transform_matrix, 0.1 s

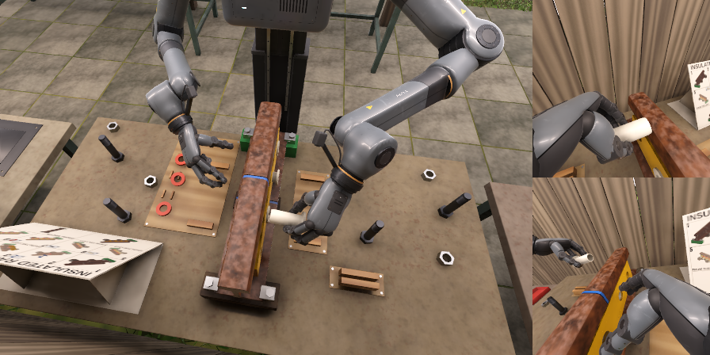R 459 -85 194, -3 81 -59, 100 -1 -7, 95, tips 17 -10 123, 28 99 126, 6 104 125, -13 40 66. L 616 111 242, -1 -54 -84, -100 3 -1, 24, tips 16 -23 124, 25 -64 125, 6 -63 124, -14 -42 57. Base. Camera 840 87 795, -51 -8 -86, -15 99 0
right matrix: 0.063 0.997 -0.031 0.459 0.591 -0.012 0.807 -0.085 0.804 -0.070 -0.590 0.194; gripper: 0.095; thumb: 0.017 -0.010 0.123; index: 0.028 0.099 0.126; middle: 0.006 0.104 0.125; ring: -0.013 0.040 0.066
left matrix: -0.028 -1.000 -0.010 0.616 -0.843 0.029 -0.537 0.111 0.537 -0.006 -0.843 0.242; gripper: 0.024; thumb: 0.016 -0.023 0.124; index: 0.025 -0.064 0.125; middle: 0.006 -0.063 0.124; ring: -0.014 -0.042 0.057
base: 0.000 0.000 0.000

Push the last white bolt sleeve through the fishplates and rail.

right matrix: 0.086 0.995 -0.047 0.446 0.538 -0.007 0.843 -0.072 0.838 -0.097 -0.536 0.146; gripper: 0.096; thumb: 0.016 -0.010 0.123; index: 0.028 0.103 0.125; ring: -0.013 0.040 0.067
left matrix: -0.031 -1.000 -0.006 0.638 -0.882 0.030 -0.470 0.121 0.470 -0.009 -0.883 0.191; gripper: 0.009; thumb: 0.020 -0.044 0.119; index: 0.024 -0.051 0.122; middle: 0.006 -0.054 0.121; ring: -0.013 -0.043 0.056
